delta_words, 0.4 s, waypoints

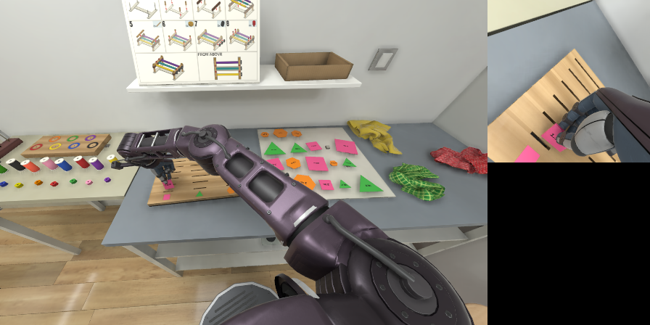R -293 497 368, 18 93 -32, -10 34 93, 0, tips 14 37 104, 20 49 106, 5 49 105, -8 35 50, -18 34 46. Base. Head -28 47. Camera 562, 0 73 68, 100 0 0

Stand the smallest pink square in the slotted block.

R left 3 down 2 near 1 tipaway 0t500504499i500497499m501498499r500500499l500500500 B500500500 E500500
